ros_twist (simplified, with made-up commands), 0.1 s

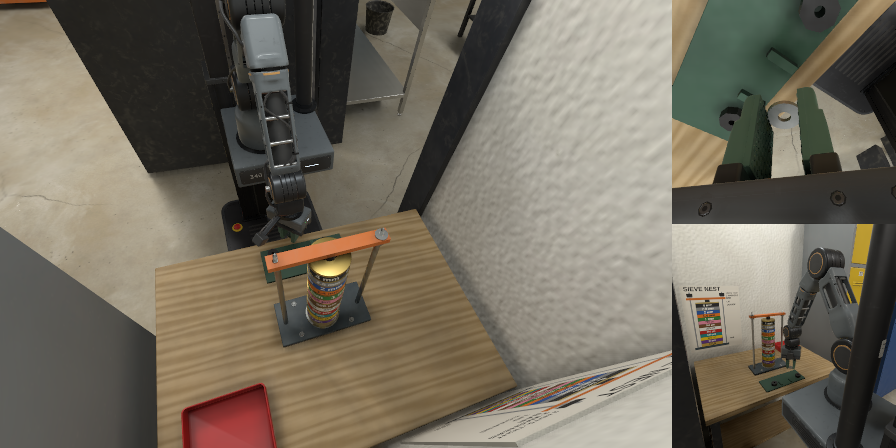R 400 -1 101, 0 0 -100, -69 -72 0, 21. Base. Camera 852 -89 807, -52 25 -82, 33 94 8

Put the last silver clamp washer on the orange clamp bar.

twist: {linear: {x: 0.062, y: -0.018, z: 0.121}, angular: {x: 0.00, y: 0.00, z: 0.00}}
gripper: {position: 0.000}
cmd_vel: {linear: {x: 0.000, y: 0.000}, angular: {z: 0.00}}
